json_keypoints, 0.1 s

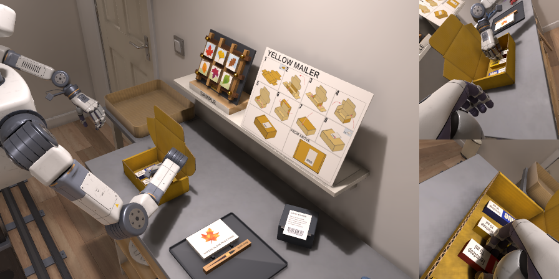R 493 -71 840, 0 0 -100, 2 100 0, 27, tips 16 24 125, 21 67 125, 4 65 125, -12 64 122, -27 62 109. L 389 291 988, 5 -7 -100, -47 88 -9, 50, tips 15 -14 124, 21 -79 126, 4 -79 125, -12 -80 122, -27 -82 109. Base. Camera -53 -1118 1899, 49 65 -58, 79 -61 -1
{"right": {"points": [493.5, -70.5, 960.3, 493.0, -94.4, 840.4, 494.0, -47.6, 840.2], "thumb": [15.6, 23.9, 124.6], "index": [20.8, 66.6, 125.2], "middle": [3.7, 65.0, 125.3], "ring": [-12.4, 63.6, 121.8], "little": [-27.1, 62.2, 109.1]}, "left": {"points": [382.6, 300.0, 1107.6, 372.4, 321.7, 984.9, 405.3, 260.3, 991.2], "thumb": [15.2, -14.3, 124.4], "index": [21.4, -79.1, 125.6], "middle": [3.9, -79.3, 125.2], "ring": [-12.5, -80.0, 121.8], "little": [-27.2, -81.9, 109.0]}, "base": [0.0, 0.0, 0.000]}

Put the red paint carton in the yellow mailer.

{"right": {"points": [493.5, -70.6, 960.4, 492.7, -103.4, 840.5, 494.1, -38.7, 840.3], "thumb": [15.6, 15.1, 124.7], "index": [20.8, 77.7, 125.1], "middle": [3.6, 75.6, 125.3], "ring": [-12.4, 76.7, 121.8], "little": [-27.1, 75.9, 109.6]}, "left": {"points": [382.4, 299.7, 1107.8, 372.2, 321.5, 985.1, 405.2, 259.9, 991.4], "thumb": [15.3, -14.0, 124.4], "index": [21.5, -79.0, 125.6], "middle": [4.1, -79.8, 125.8], "ring": [-12.4, -80.1, 121.6], "little": [-27.2, -82.1, 108.8]}}
